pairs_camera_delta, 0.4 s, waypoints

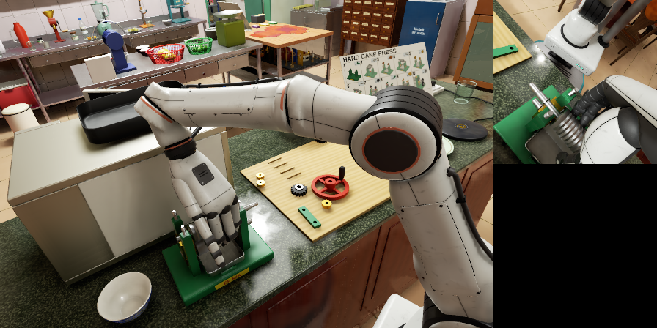R -80 138 709, -10 72 69, 71 53 -45, 63, tips 23 27 177, 30 117 181, 6 105 178, -18 106 173, -54 175 121. Base. Camera 626, -9 -82 -56

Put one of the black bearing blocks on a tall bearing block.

position x=-4 y=-52 z=-34 rotation rx=+0.1 ry=-0.4 rz=+0.0 grip=-4 thumb thumb_x=+0 thumb_y=+0 thumb_z=+0 index index_x=+0 index_y=-10 index_z=-3 middle middle_x=+0 middle_y=+0 middle_z=+0 ring ring_x=-1 ring_y=+0 ring_z=+0 little little_x=+0 little_y=+0 little_z=+0 | base forward=+0 left=+0 turn_left=+0.0
